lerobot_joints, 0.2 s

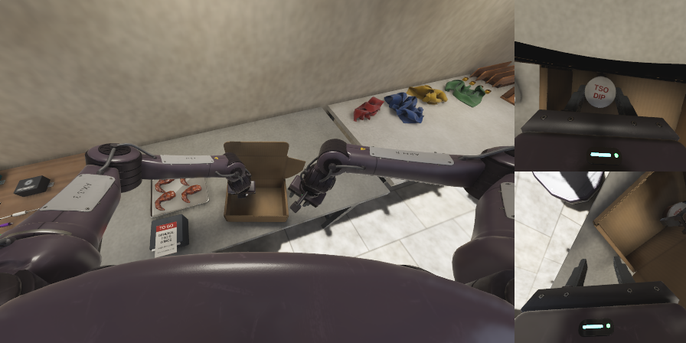R joints 75 50 -101 117 -68 -24 9, 389 -160 941, 13 5 -99, 57 81 12, 49. L joints 67 20 -108 83 -53 -32 150, 474 64 828, 26 1 -96, 3 -100 0, 53. Torso joints 857. Base. Head 0 57. Camera 124 -1 1554, 54 0 -84, 0 -100 0
{"right_j1.pos": 74.9, "right_j2.pos": 49.7, "right_j3.pos": -100.9, "right_j4.pos": 117.3, "right_j5.pos": -67.7, "right_j6.pos": -24.4, "right_j7.pos": 8.7, "right_grip.pos": 45, "left_j1.pos": 67.0, "left_j2.pos": 20.3, "left_j3.pos": -108.4, "left_j4.pos": 82.7, "left_j5.pos": -52.9, "left_j6.pos": -31.9, "left_j7.pos": 149.8, "left_grip.pos": 49, "t1.pos": 857.1, "forward.pos": 0.0, "left.pos": 0.0, "turn_left.pos": 0.0, "pan.pos": -0.1, "tilt.pos": 57.3}

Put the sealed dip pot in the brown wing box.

{"right_j1.pos": 75.0, "right_j2.pos": 54.0, "right_j3.pos": -98.8, "right_j4.pos": 115.6, "right_j5.pos": -66.9, "right_j6.pos": -17.3, "right_j7.pos": 18.0, "right_grip.pos": 48, "left_j1.pos": 66.7, "left_j2.pos": 20.1, "left_j3.pos": -108.6, "left_j4.pos": 82.1, "left_j5.pos": -52.5, "left_j6.pos": -31.6, "left_j7.pos": 149.4, "left_grip.pos": 46, "t1.pos": 857.7, "forward.pos": 0.0, "left.pos": -0.1, "turn_left.pos": 0.0, "pan.pos": -0.2, "tilt.pos": 57.3}
